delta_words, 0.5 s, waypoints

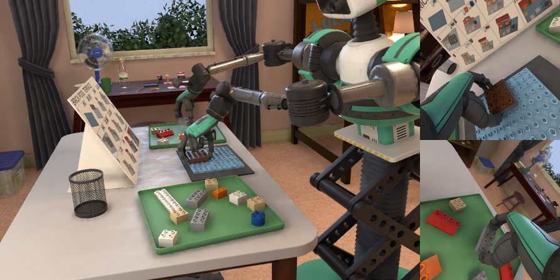R -118 405 1565, 1 100 1, -63 0 78, 57, tips 15 12 124, 23 84 125, 7 84 125, -10 43 56, -22 42 51. L -55 425 1172, 1 100 0, 97 -1 25, 63, tips 15 -9 124, 24 -87 125, 6 -87 125, -10 -41 61, -21 -40 54. Base. Camera 459, -1 30 95, 100 4 0

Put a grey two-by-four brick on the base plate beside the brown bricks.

R right 21 up 45 near 127 ccw 19 close 15t504542488i498478496m499479494r500500500l500500500 L right 3 up 29 near 51 ccw 8 open 14t500507500i500494500m500494500r500500501l500500502 B500500500
